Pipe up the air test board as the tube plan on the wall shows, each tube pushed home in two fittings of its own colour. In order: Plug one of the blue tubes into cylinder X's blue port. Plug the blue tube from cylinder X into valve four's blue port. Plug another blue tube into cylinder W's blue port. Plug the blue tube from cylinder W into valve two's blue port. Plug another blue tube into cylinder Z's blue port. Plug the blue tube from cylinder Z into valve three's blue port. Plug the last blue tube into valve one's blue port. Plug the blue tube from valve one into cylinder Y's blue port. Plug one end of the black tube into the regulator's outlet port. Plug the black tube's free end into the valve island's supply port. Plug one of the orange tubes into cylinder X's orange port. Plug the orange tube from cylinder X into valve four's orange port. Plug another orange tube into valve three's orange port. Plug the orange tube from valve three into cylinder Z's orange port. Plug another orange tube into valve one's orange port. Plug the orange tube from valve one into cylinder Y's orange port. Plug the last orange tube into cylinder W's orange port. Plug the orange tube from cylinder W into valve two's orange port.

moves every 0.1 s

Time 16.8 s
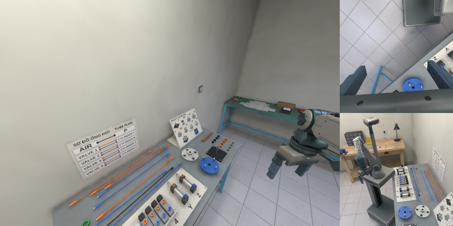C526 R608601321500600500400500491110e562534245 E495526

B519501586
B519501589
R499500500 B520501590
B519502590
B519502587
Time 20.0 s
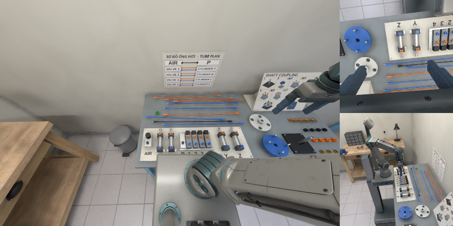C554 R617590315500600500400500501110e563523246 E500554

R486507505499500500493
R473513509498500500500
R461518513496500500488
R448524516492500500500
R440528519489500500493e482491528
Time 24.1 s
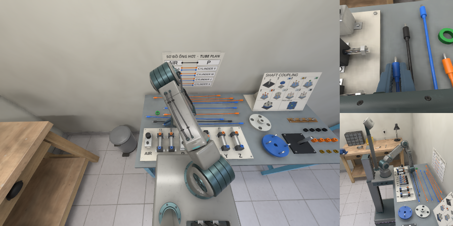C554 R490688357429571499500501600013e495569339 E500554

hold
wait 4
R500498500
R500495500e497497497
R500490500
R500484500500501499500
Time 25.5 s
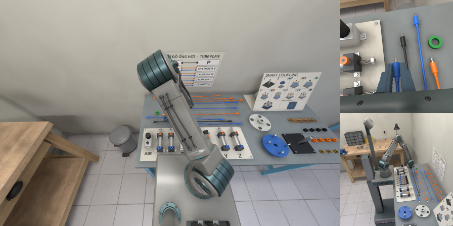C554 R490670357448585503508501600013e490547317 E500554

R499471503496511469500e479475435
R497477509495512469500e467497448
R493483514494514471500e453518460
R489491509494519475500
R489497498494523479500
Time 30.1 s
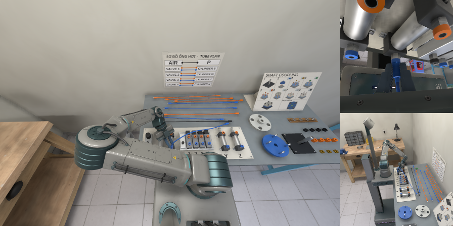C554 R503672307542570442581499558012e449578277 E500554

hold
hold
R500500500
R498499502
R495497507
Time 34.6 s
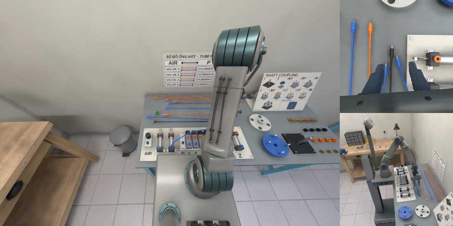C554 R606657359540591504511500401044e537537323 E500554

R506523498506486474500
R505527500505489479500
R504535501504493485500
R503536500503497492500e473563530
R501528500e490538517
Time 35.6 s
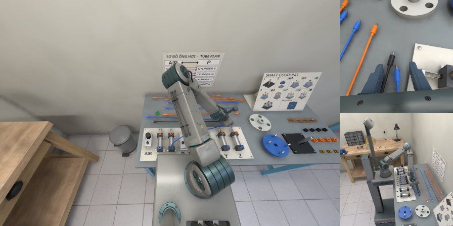C554 R609678358568571521530500405045e506575347 E500554

R500505500500500500474
R500512500
R500520501500501500500
R500524501
R499521501
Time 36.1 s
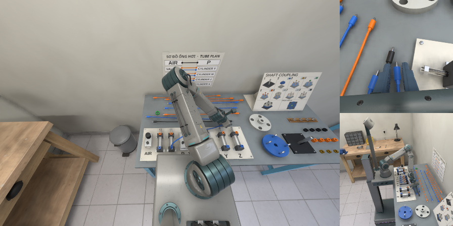C554 R609684358568571521530500404019e506582350 E500554

R499515500
R500508501
R500503500500500500481
R500500500
hold
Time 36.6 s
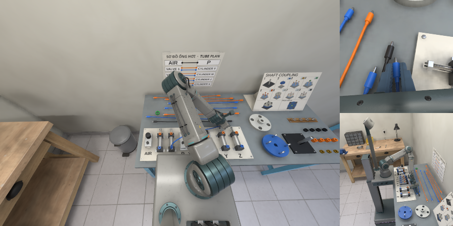C554 R609688358568571521529500404012e505586351 E500554

hold
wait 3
R500498500
R500495500
R500490501
R498486504
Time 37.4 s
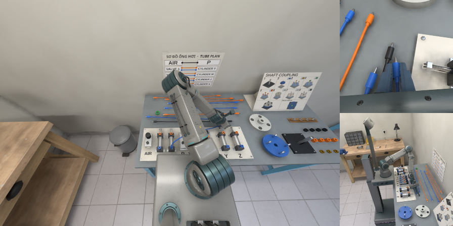C554 R609687358568571521529500404012e506584351 E500554

R493482518
R486480533500500501500
R482475543498498506500
R482472542496496512500
R490472529494494516500
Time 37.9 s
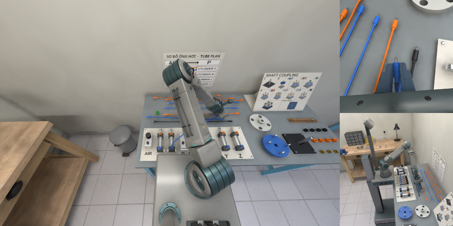C554 R604677372564574521531500405012e511565343 E500554

R496477515493493518500
R498481506493493519500
R497483502492492519500e586458461
R496484500492492518500
R494486498491491519500
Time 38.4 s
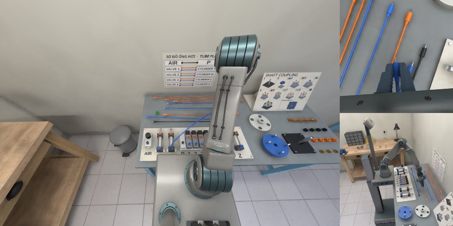C554 R600666378534593515544499410012e549541327 E500554

R490488494489490521500
R486489487486487523500
R475493472486482521500
R465497456488477517500
R461501449487476516500
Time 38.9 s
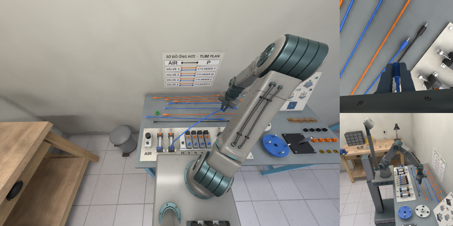C554 R591661368500600499566499425012e570537313 E500554

R464502451483477516500
R468504457479480517500e519509501
R470504459476482517500e527517505
R473503459475483515500e530523509
R475503459475483513500e529526512
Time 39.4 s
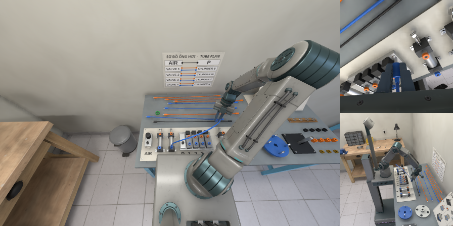C554 R575661346481591463588499453012e580541312 E500554

R475504455475483511500e525526513
R475506449476483509500e521525513
R479507446483488506500e512514506
R483507449492494503500e504501497
R488506460
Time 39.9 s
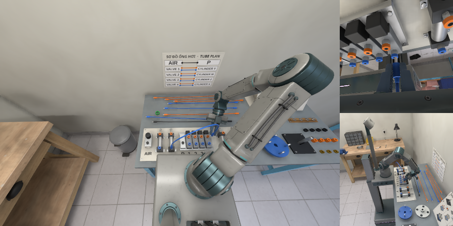C554 R564664322482571432597500475012e588549315 E500554

R493504473500500500500
R497502487
hold
hold
hold
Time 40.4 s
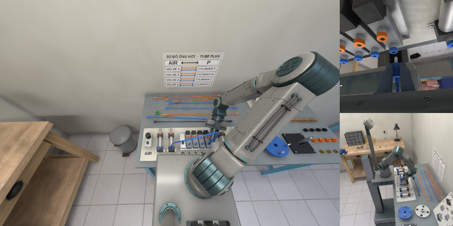C554 R563665315482571432597500475012e588547313 E500554

R499502501498500501500
R498504501496500501500
R498505502
R499504502498500500500
R499503500
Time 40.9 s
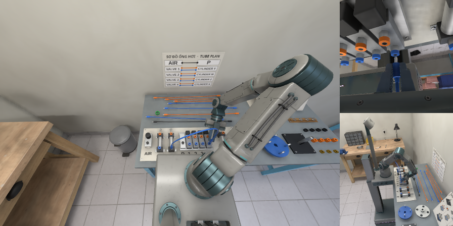C554 R562667315482568429597500475012e589551316 E500554

R500503500
R500505500
R500507500
R500507500
R500508501
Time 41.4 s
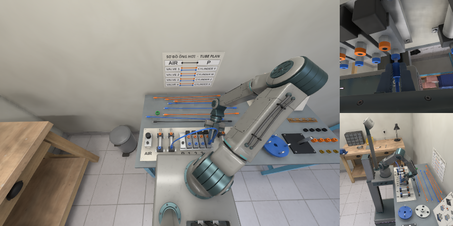C554 R562669315481567428597500475012e590553318 E500554

R500510500
R500512500
R500513499
R500514499502500500500
R500512499
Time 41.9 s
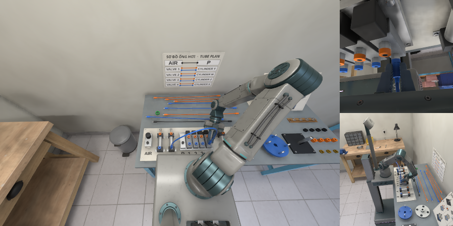C554 R562671315481566427597500475012e591555320 E500554

hold
R500508500
R500504501
R500501501
R500499501
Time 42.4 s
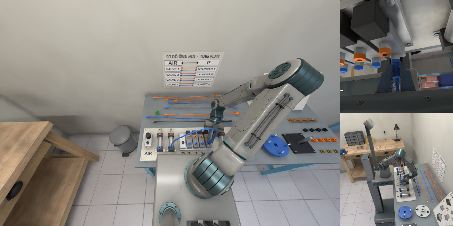C554 R562671315481567428597500475012e591555319 E500554

hold
hold
hold
hold
hold
R501499502500500500512
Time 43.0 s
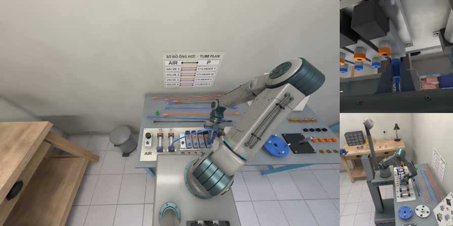C554 R562671315481568429597500475012e591554318 E500554

hold
hold
R500499500
R500499502
R502497507
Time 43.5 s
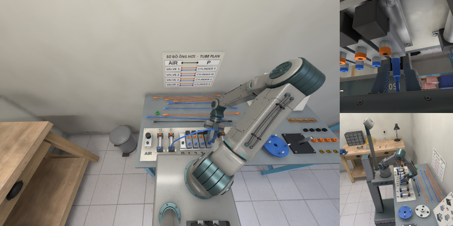C554 R562671316481568429597500475024e591554318 E500554

R504493516
R507485527
R508474535501500500503
R508458538505500499500
R503450538510504497500
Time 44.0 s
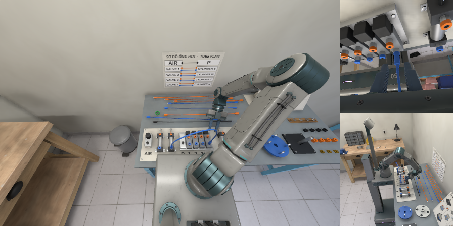C554 R565658331482571432597500475027e587550316 E500554

R492454538515512495500
R481468538517522493500
R474484535516530492500
R471495529514534492503
R471501525511536492500
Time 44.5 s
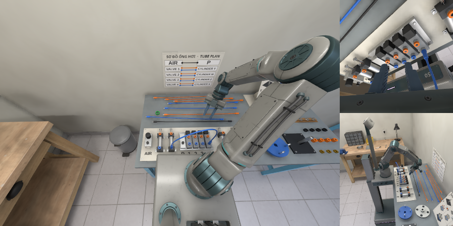C554 R555646348470588463577500436030e577536305 E500554

R472502524509537491500
R472502523508537490500
R472501523507537490500
R472501522505536489500
R472501522503536488503
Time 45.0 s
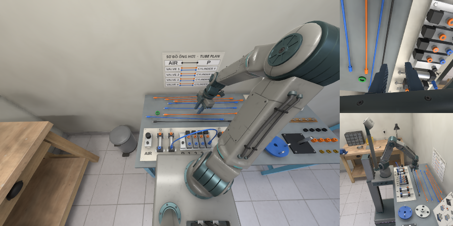C554 R541647359473596493523499403030e564529302 E500554

R472501522502537488500
R471501522501537488500
R471501521499537488500
R470501520497537488500
R470500518496537488500
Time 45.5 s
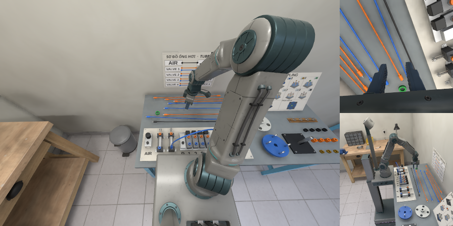C554 R527648370493600502461499408033e546527306 E500554

R469501515495537489503
R468501513494537490500
R467501512493538491500
R466501510492538493500
R466502508491537494500
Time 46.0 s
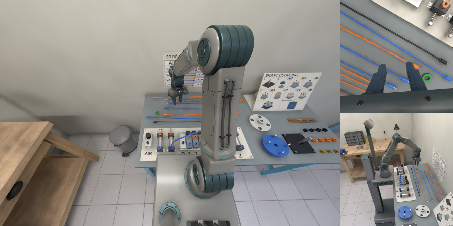C554 R510648375506599489414500450036e530533317 E500554

R465502507489537495500
R464501505489537497503
R463501504489537498500
R463501501489537500500
R463502500489537501500
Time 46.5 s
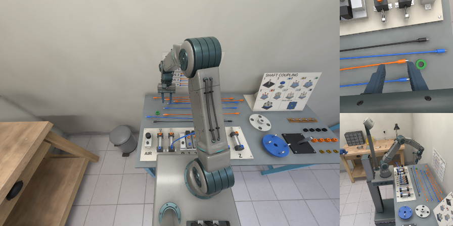C554 R492649377496595468401500511039e520542328 E500554

R462502499489537503500
R462502498489537504500
R462502497490537506500
R462503497491537507503
R464504497492537508500
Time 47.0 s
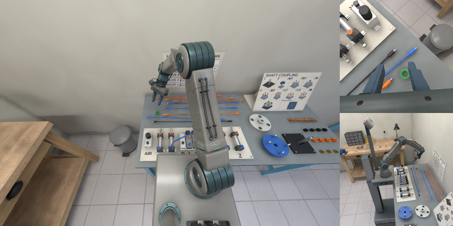C554 R473650376466587463427500568042e518547332 E500554

R467506498493537509500
R470509499494537510500
R474513500495537511500
R476520500497536512503
R478532501499536511500
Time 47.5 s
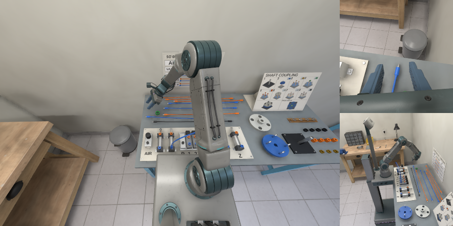C554 R459657376435575488482500598045e523546332 E500554

R483542500500530509500
R491548499500519505500e515529528
R498545500500508502500e510531526
R500533499
R500519500
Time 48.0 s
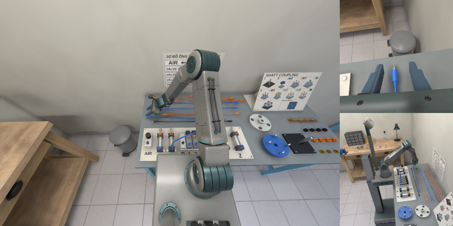C554 R455676376429571503505501600045e529558343 E500554

R500507500501500500500
R500502500
hold
hold
R500505498500500500477
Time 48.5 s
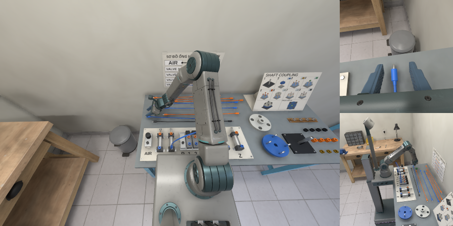C554 R455678376429571504506500600042e529560344 E500554

R500511496
R500519495
R500522496
R500520498
R500514499
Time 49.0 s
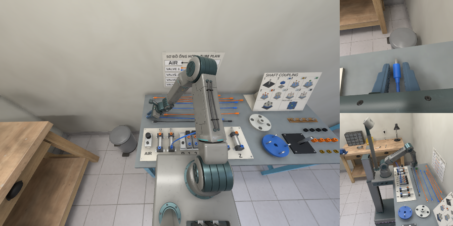C554 R455687374429571504505500600022e530566348 E500554

R500507500
R500502500500500500478
hold
hold
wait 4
R500498500
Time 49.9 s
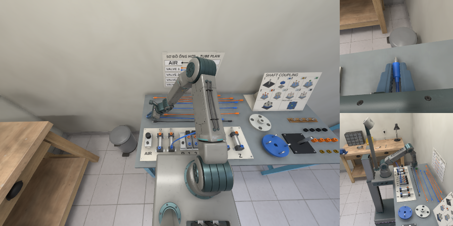C554 R455688374429571504506500600012e530568349 E500554

R500496500
R500491500
R500485500500500499500
R500474499500500496500
R500466498500500491500
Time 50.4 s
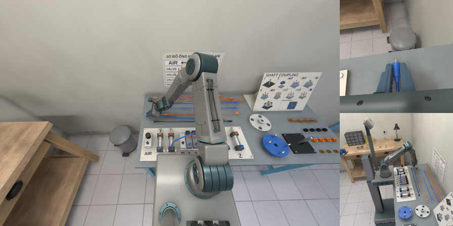C554 R455680374432573504506500600012e529562346 E500554

R500466496499499483500
R501472495498500476500
R501477493498500473500
R502480491499500472500
R504482489499500471500
